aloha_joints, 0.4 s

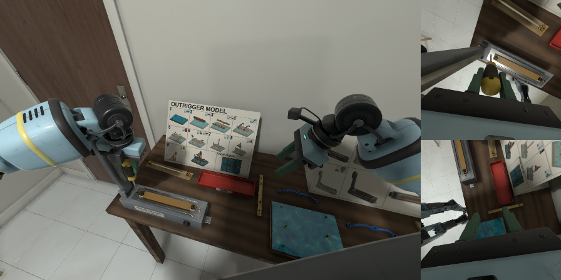R joints 42 59 -18 125 -95 92 -15, 391 -276 270, 22 41 -89, 89 -46 0, 50. L joints 93 32 -84 95 -103 98 47, 493 174 227, 7 14 -99, -25 -96 -15, 33. Torso joints 508. Base. Head -10 41. Camera 109 -16 641, 74 -14 -66, -18 -98 0
[1.627, 0.560, -1.463, 1.654, -1.795, 1.712, 0.815, 0.30, 0.730, 1.037, -0.315, 2.182, -1.660, 1.599, -0.266, 0.46, 0.508, 0.000, 0.000, 0.000, -0.182, 0.715]

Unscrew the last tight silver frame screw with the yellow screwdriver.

[1.589, 0.547, -1.418, 1.644, -1.822, 1.747, 1.718, 0.00, 0.730, 1.035, -0.317, 2.181, -1.661, 1.599, -0.267, 0.46, 0.508, 0.000, 0.000, 0.000, -0.183, 0.714]
